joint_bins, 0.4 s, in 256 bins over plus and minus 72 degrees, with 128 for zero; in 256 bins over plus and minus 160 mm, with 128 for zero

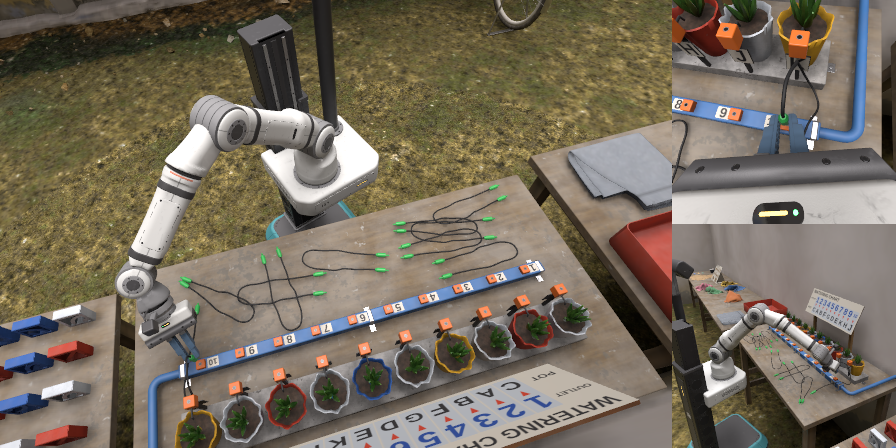R joints 68 40 82 48 51 -94, 439 -580 103, 63 -3 -77, -5 -100 -1, 11. Torso joints 407. Base. Camera 802 -364 969, -45 26 -85, 56 83 -5

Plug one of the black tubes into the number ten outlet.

128 130 129 130 126 126 1 128 128 128 128
